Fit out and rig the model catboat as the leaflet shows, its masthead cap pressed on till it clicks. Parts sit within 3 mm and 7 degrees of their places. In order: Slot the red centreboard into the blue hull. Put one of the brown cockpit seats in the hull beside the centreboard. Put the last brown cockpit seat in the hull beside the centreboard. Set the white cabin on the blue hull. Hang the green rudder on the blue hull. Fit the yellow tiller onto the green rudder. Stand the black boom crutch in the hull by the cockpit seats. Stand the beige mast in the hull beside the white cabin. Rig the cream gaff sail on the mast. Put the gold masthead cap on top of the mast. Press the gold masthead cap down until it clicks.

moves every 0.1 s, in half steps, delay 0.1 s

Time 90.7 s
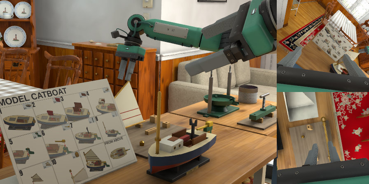C513 R486576623478594473425501566027e589537615 L524522420426543551533457584110e595562331

R496512504
hold
hold
hold
hold
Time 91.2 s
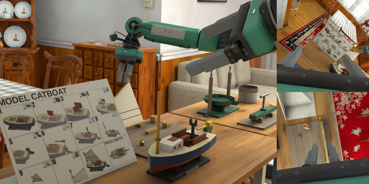C513 R485578624478594474424500565027e586537613 L525522420426543551533457584110e595562331

hold
R502496498
R502496496
hold
R502498498
hold
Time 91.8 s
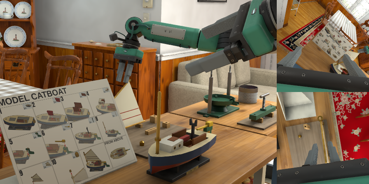C513 R485578624478594474424500565027e586537613 L525522420426543551533457584110e595562331

hold
R498524494
R493548488
R491560487
R491550489
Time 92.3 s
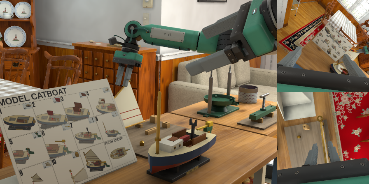C513 R484583623478594474424500565027e585539612 L525522420426543551533457584110e595562331

R497534492
R502514496
R504502498500498500500
hold
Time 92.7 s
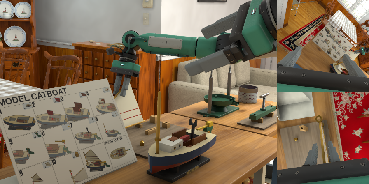C513 R482591621478594474424500565027e584542610 L524522420426543551533457584110e595562331

hold
R502498500500500500473
hold
hold
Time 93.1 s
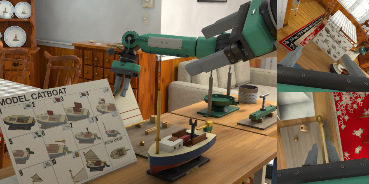C513 R482591621479594474424501565009e584541610 L524522420426543551533457584110e595562331

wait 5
R504498500
hold
R504498500
hold
hold
R504476500
